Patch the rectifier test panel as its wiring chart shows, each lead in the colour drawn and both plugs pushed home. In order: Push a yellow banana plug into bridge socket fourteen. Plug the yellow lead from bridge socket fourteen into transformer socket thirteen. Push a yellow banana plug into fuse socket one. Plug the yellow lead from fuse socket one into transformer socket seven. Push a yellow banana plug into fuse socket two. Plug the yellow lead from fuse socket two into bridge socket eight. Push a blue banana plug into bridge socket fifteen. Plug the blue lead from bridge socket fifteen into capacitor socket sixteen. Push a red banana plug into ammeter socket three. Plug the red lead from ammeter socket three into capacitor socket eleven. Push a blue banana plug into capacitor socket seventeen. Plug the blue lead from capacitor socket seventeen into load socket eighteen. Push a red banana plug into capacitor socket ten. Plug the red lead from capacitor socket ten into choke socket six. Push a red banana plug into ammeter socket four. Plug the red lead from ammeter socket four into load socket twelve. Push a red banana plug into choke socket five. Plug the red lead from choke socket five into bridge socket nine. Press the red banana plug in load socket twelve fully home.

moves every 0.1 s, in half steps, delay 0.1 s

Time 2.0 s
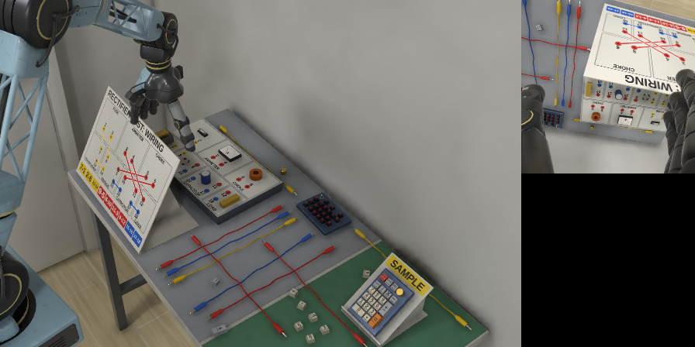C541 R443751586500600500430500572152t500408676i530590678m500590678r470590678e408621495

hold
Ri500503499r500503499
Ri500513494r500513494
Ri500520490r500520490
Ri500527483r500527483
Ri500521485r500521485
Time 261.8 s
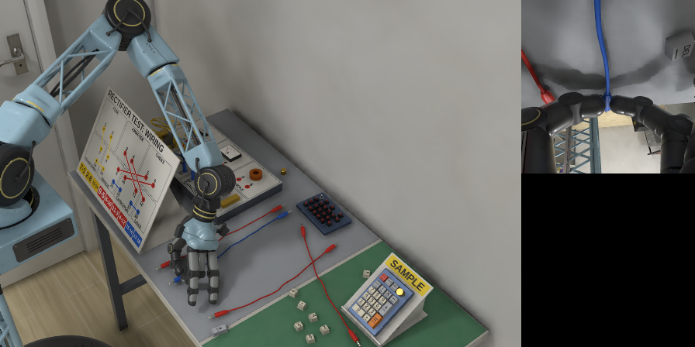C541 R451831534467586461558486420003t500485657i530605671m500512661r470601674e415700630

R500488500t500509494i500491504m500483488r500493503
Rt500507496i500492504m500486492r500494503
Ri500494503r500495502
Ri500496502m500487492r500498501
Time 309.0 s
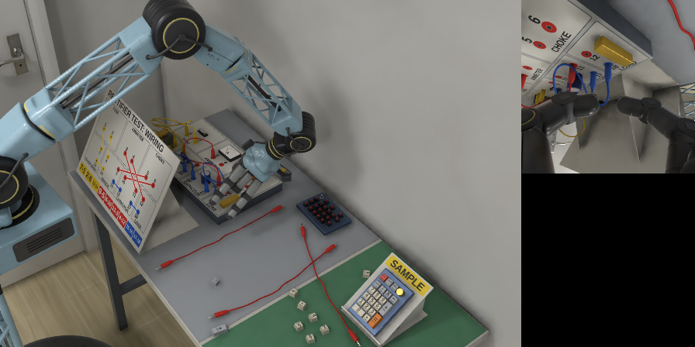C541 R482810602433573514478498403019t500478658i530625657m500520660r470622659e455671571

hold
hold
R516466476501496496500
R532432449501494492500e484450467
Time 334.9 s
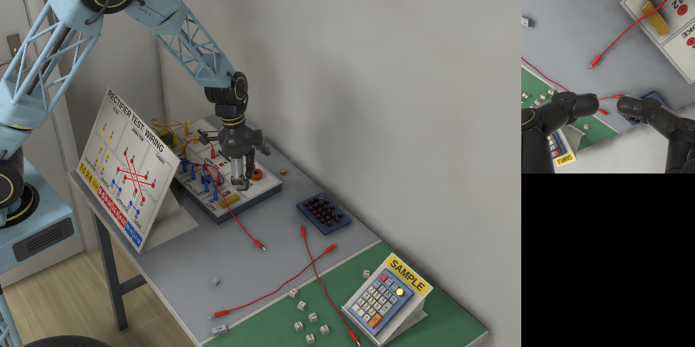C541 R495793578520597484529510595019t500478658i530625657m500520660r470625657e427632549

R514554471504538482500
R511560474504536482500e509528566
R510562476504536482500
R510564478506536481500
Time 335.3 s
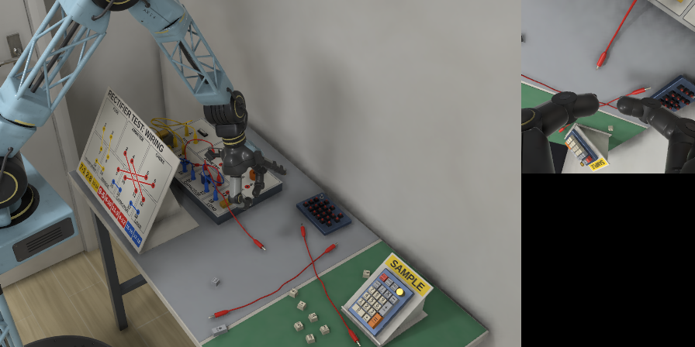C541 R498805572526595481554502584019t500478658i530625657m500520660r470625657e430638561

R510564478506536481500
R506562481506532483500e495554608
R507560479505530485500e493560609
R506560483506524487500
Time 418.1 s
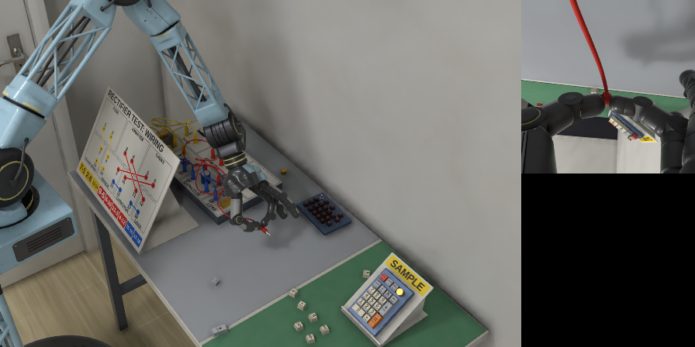C541 R503812565535581452573509568004t500484658i530595677m500511661r470594676e422653596

R493426578503460535500t500519488m500470477
R493428578504458533500
R493430578506458532500t500520487m500469476
R492430580506458532500
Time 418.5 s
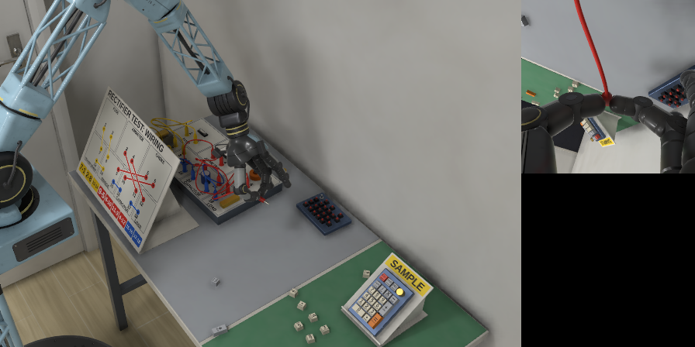C541 R502798580528588462548521585003t500485658i530595677m500512661r470594676e423640577

R492430580507456530500
R493432578508456528500
R491432577508454526500
R492432580508454526500t500521484m500472479
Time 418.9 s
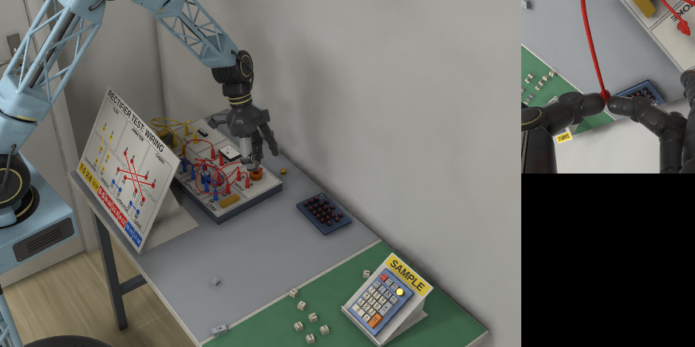C541 R500784596520594473515524596002t500484660i530595677m500509659r470594676e423634565

R491432577511454525500
R490440573509454522500
R487452563506452519500
R482470555499450515500
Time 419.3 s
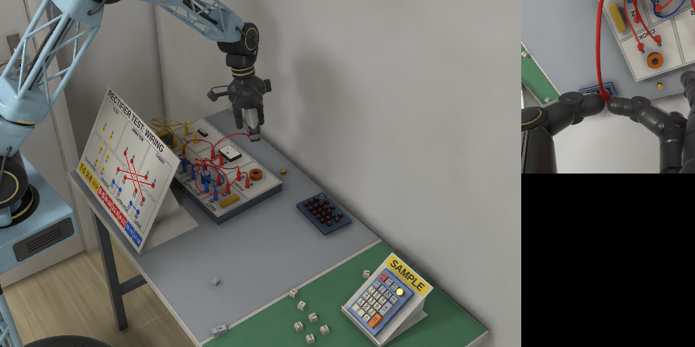C541 R498772611512598484480518596002t500484660i530595677m500509659r470594676e425633558

R479486544494450511500
R476496534491450508500t500522483m500472481
R475500530490450505500
R473502529489450507500
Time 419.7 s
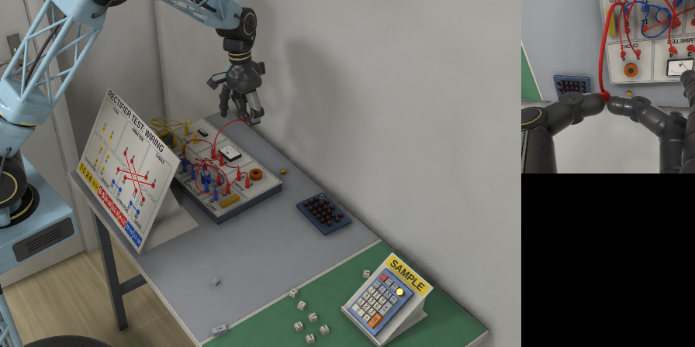C541 R493769620511598484447520582002t500484660i530595677m500509659r470594676e425634559

R473502529489450507500
R475502530489450507500
R475500530487450506500
R475502530487450508500
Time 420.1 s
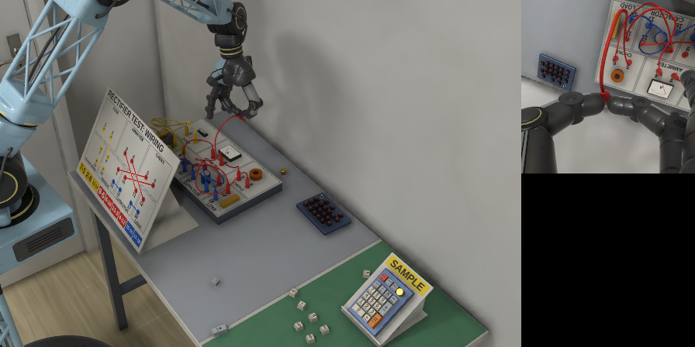C541 R488769625513597480421522557002t500484660i530595677m500509659r470594676e426635561

R475502530487452508500
R476502528487452508500
R473502529487452508500t500522482m500473482e511514510
R473502529486450510500e513516511
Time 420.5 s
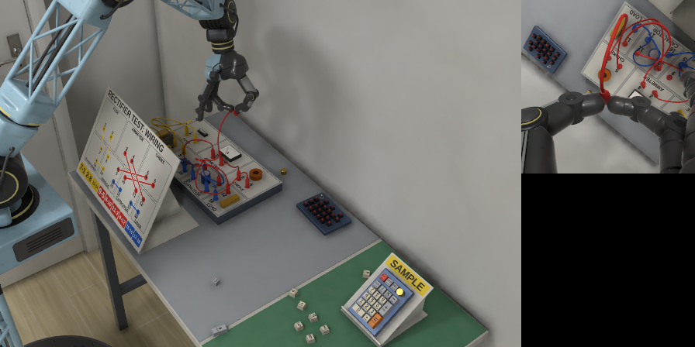C541 R483769631515596476405521524002t500484660i530595677m500509659r470594676e428638564

R474502527485450512500
R474504527485452512500
R471508528484454509500
R468516525480456508500
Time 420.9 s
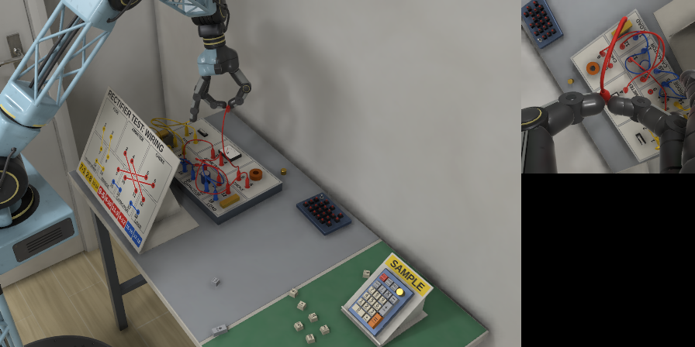C541 R478770637516595472402513488002t500484660i530595677m500509659r470594676e430641568

R462530519475458506500
R453546514469460504500
R448558510464462501500t500523481m500473483
R445564507462466500500
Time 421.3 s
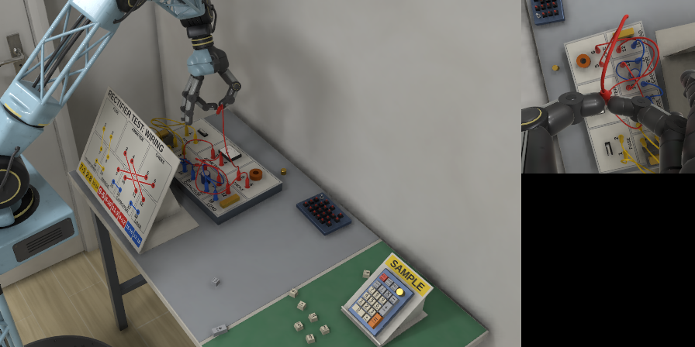C541 R470777640522589460409504459002t500484660i530595677m500509659r470594676e430648580

R446570505462470500500
R452576505466476499500
R463582504473484499500
R472586503482492498500e507572566
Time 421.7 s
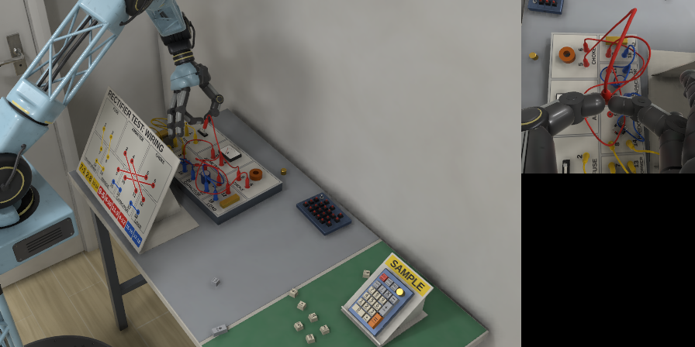C541 R460791641531578445419492442002t500485659i530595677m500511662r470594676e430660596

R478588501487496496500t500520484i500499500m500472480r500499500e511572556
R485584501493500496500t500512491i500497501m500474480r500496502
R491574503497500497500t500508498m500477483r500497501
R496562501t500510497i500499500m500475481r500499500
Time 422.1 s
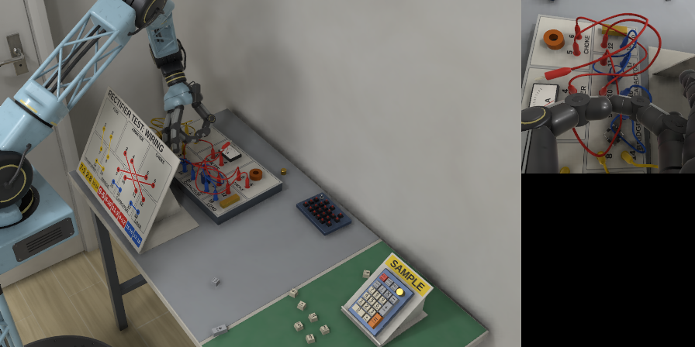C541 R456808641534572439420488441000t500492653i530593677m500509662r470592677e431674606

R503482499t500512495i500501499m500474479r500502499
Rm500474480
hold
Ri500501500r500501500
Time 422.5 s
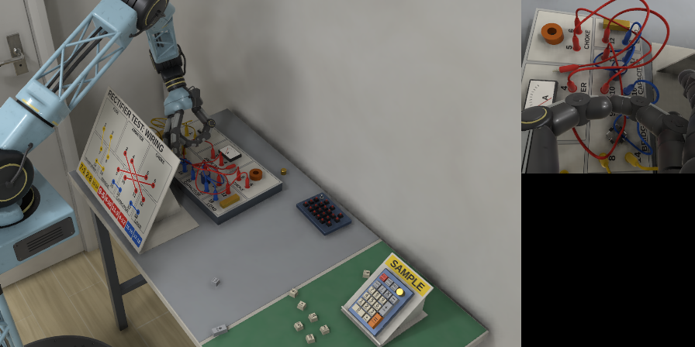C541 R456807641535572440420489441000t500492654i530593676m500509662r470593677e431672605

Rr500501500
Rt500513493m500471477
Rt500515491m500469474
R500502500
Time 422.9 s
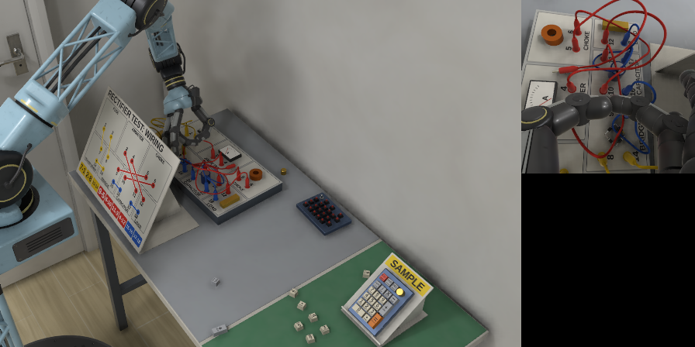C541 R456807641534572440420489441000t500492654i530594677m500509662r470594676e431672605

Rt500514492i500501500m500470476
Ri500501499r500501499
Rt500513492i500501499m500471476
Ri500501499m500471477r500502499
Ri500502499m500471476
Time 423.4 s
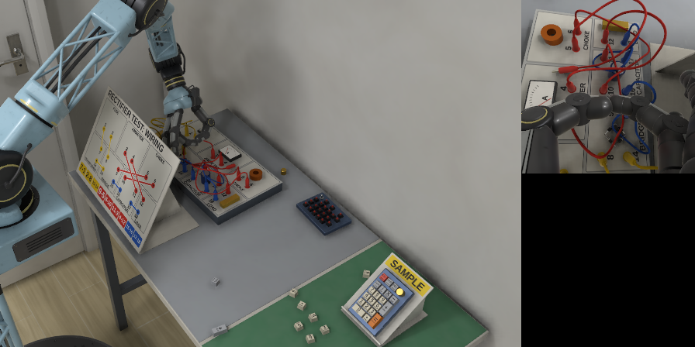C541 R456807641534572440420489441000t500492655i530596675m500509662r470596675e431672606

Rm500470476
Ri500501500
hold
Rm500471476
hold
Rm500470476
Rt500514492
Rt500513492
Rm500471477
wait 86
R507480498515508499500t500511493i500503499m500474479r500503499
R516462497528514499500t500501499i500513493m500488489r500513493
R525454494537518498500t500490503i500523485m500505496r500517490
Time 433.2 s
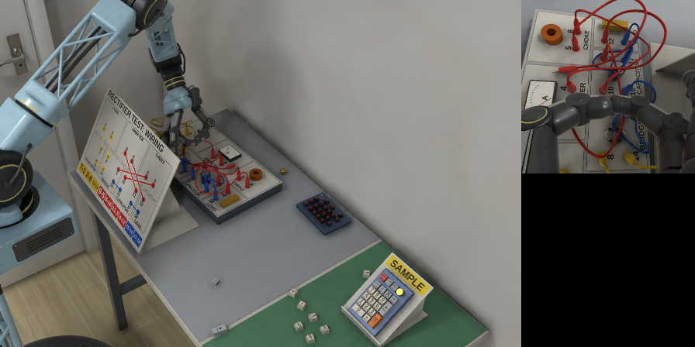C541 R457806641533575443418492443000t500492655i530599675m500509662r470599674e431666601

R526468492536518499500t500486503i500521485m500511498r500516490
R527480494536520499500t500487504i500515488r500515489
R530486491535520501500t500492502i500508494r500512491e520458429
R531488489535522501500e520464427
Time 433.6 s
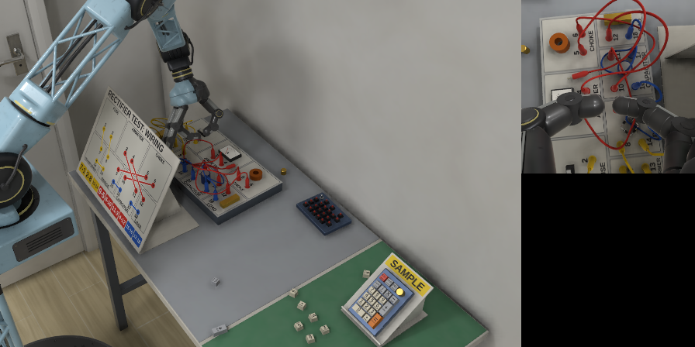C541 R462800640528587459411507454015t500480658i530622659m500518660r470619662e434656587

R530492491537522504500e518466428
R528496492536522506500e516470434
R526498492534522505500e515474436
R522506491534522507500
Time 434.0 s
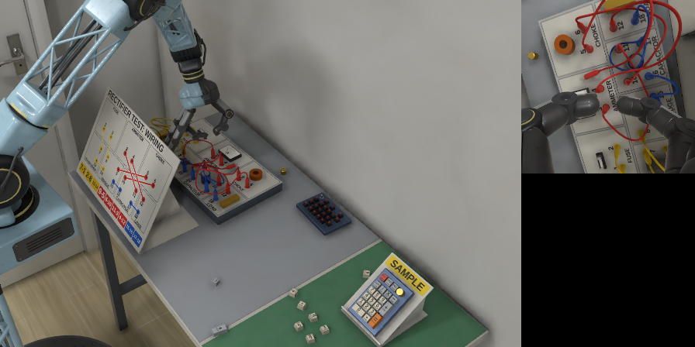C541 R468799639521595477405514471018t500478658i530625657m500520660r470625657e437650574

R519510494534522507500
R519512494535522510500
R519516494534522511500
R518516491532522511500
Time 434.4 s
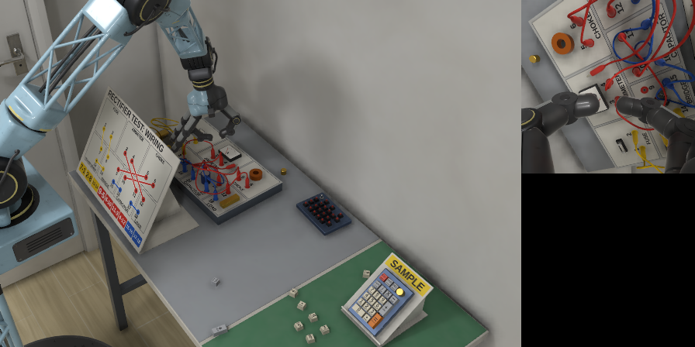C541 R472801638514599497401514490018t500478658i530625657m500520660r470625657e441648563

R517516493532522513500
R516516495532522513500
R520518492533522515500
R518518491532522517500
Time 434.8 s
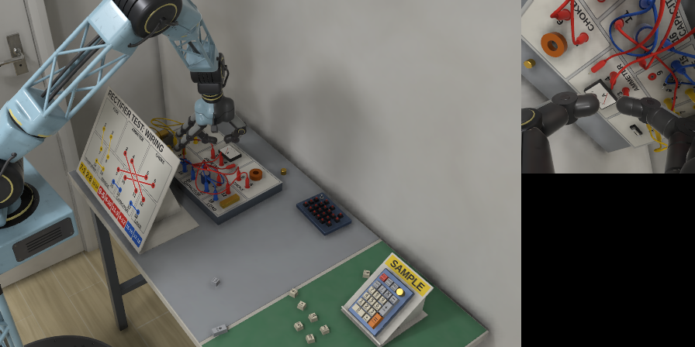C541 R475804638507598516400506508018t500478658i530625657m500520660r470625657e447650552

R517518493532522519500
R517518493530522518500
R519518494528522518500
R515514494523516514500
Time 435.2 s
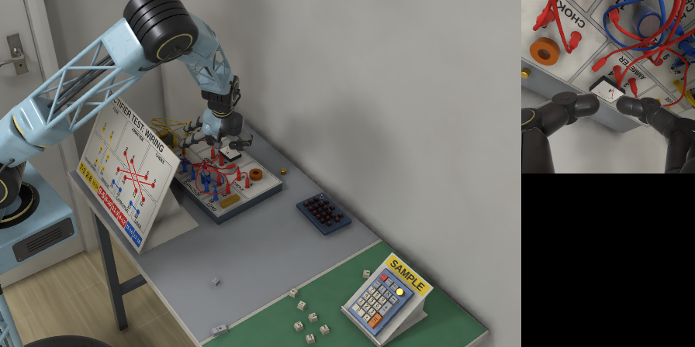C541 R478808637500594535403491523018t500478658i530625657m500520660r470625657e457658536

R509510497517510512500
R505508497512506508500
R505506497510506508500
R504506499510506508500
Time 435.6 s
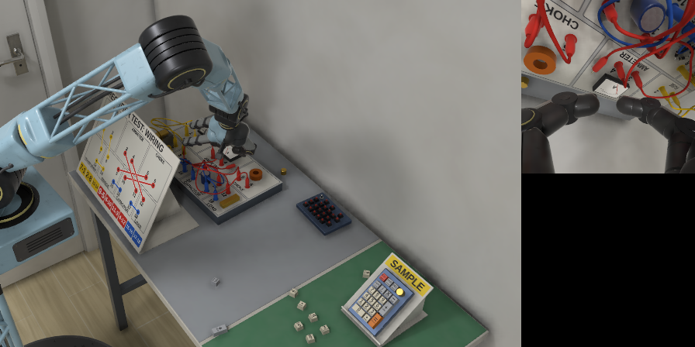C541 R480809636496589545406481529018t500478658i530625657m500520660r470625657e462666527

R507506498510506508500
hold
hold
hold
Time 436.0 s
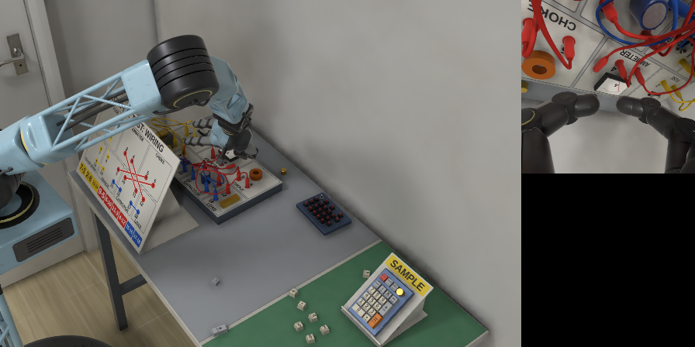C541 R481810636494587550408476531018t500478658i530625657m500520660r470625657e465670522

hold
hold
hold
R498516499
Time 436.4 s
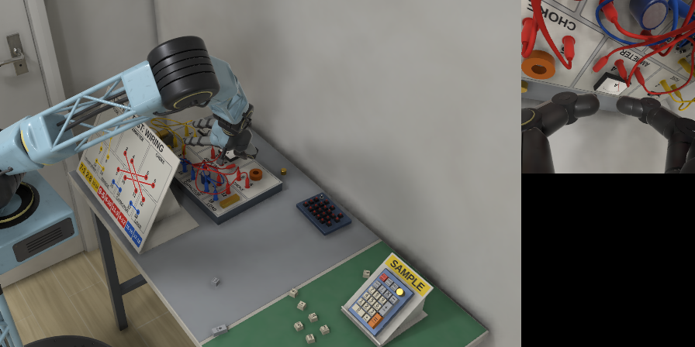C541 R481810636494587550408476531018t500478658i530625657m500520660r470625657e465670522

R500532500500502500500
R500542500
R499538502
R496536499
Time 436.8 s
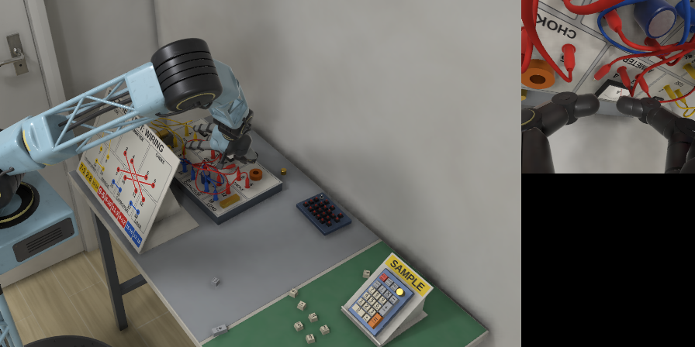C541 R481816637494587550408475532018t500478658i530625657m500520660r470625657e467674525

R496534501
R495532503
R495528503m500501500
R496524501
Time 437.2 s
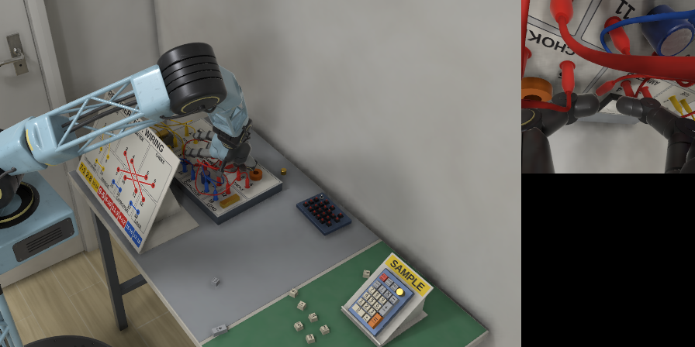C541 R480823637494587550408475532018t500478658i530625657m500519660r470625657e469677527

R497522501
Rm500502501
R499506502
Rm500502501
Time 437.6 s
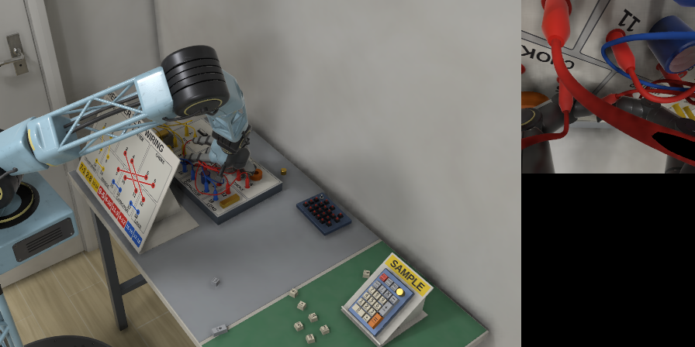C541 R480826637494587550408476532018t500478658i530625657m500520659r470625657e469678529

Rm500501501
hold
Rm500501501
hold
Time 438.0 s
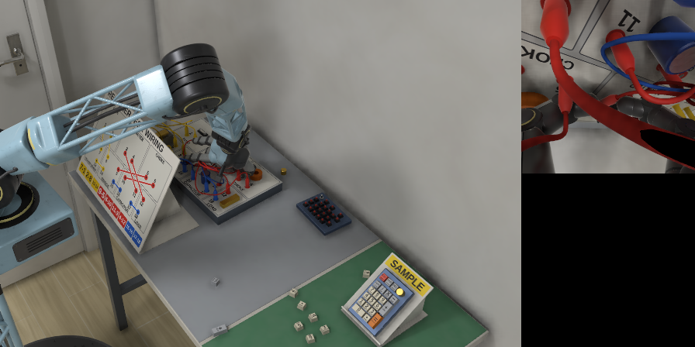C541 R479826637494587550408476532019t500478658i530625657m500521660r470625657e469678529

Rt500503500m500497500
R499500502t500505500m500495500
R497500501m500495500
Rt500504500m500495500
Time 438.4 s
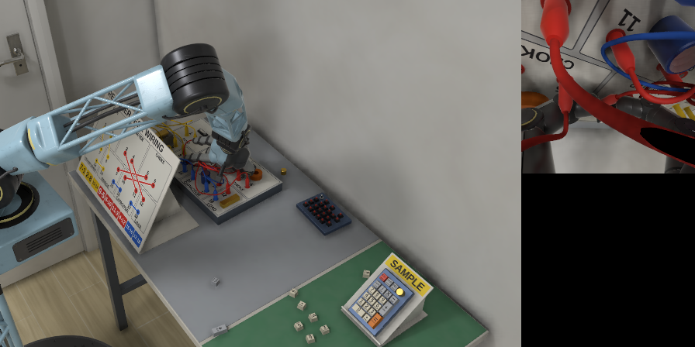C541 R479826637494587550408476532013t500481658i530625657m500517660r470625657e469678529

Rt500503500m500495500
Rt500503500m500495500
Rt500501499m500496498
Rt500503498i500498502m500494497r500498502
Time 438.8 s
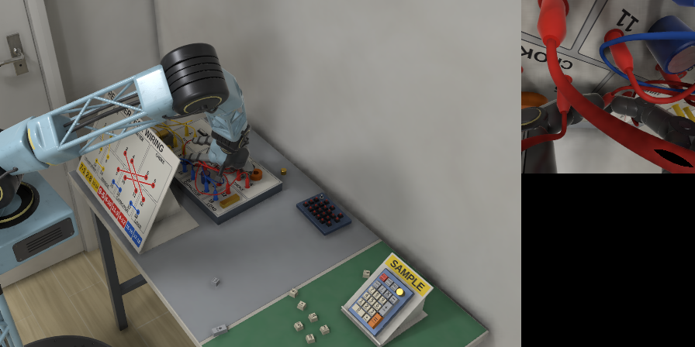C541 R479826637494587550408476532005t500484658i530625657m500513661r470625657e469678529

R500498500t500504498i500497503m500493497r500497503
Rt500504498i500496504m500493497r500496503
R500494500t500505497i500496503m500492496r500496503
R499490502t500506497i500497503m500491496r500497503
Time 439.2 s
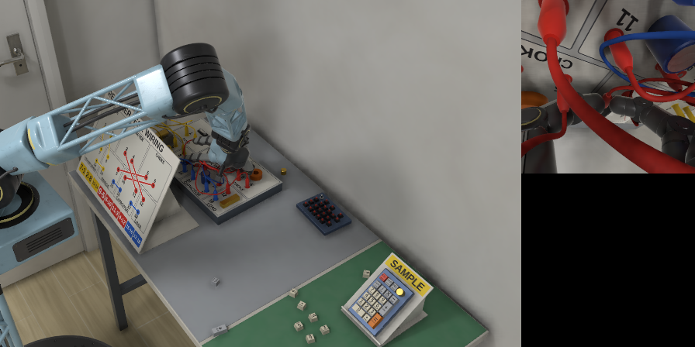C541 R479826637494587550408476532004t500484658i530621660m500512660r470621661e469678529

R499484502i500499501m500491495r500494504
R500478500t500507496i500501499m500490494
R500478500t500508496m500489494r500496503
R501484498t500509495i500499500m500488493r500497502
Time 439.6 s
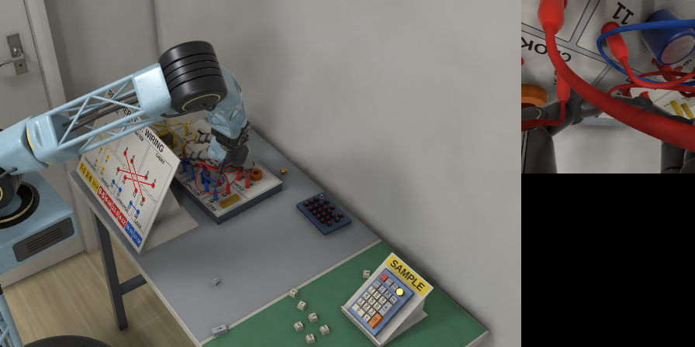C541 R479823637494587550408476532004t500484659i530618663m500511660r470614665e468675528

R500494500i500497502m500487493r500497502
Rt500510494i500495503r500497502
Ri500494504m500486492
R500498500i500494504m500485491r500498502
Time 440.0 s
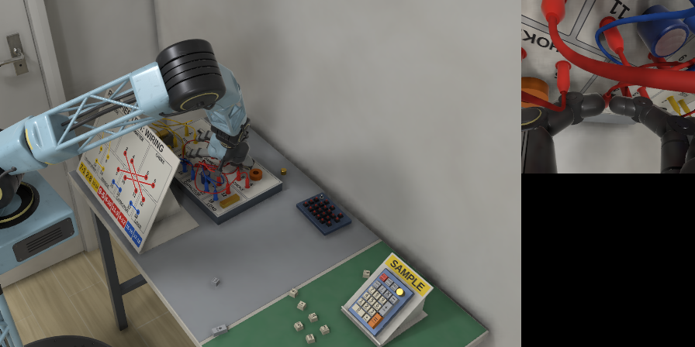C541 R479821637494587550408476532004t500484659i530614665m500511660r470611667e468675528

R500476500
R500450500t500511493i500497502m500483490r500497502
R498434499497498497500
R496440501493496496500t500512492i500498502m500482489
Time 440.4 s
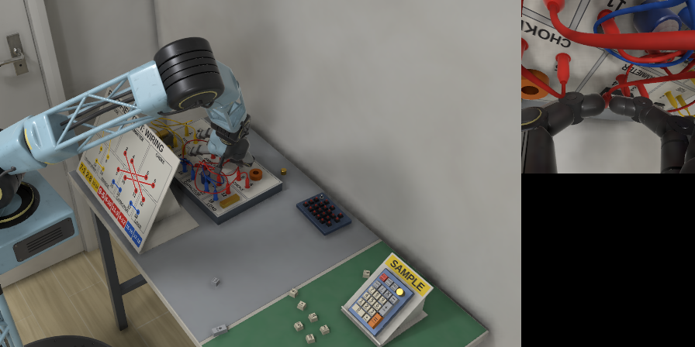C541 R479815637495587550408476532003t500484659i530609668m500511660r470609669e465669525

R492454506486490491500t500513492i500498502r500498501
R487468506479486487500i500497502m500481488
R485476506474482483500t500514492i500499500m500480488r500498501
R483480507471480480500
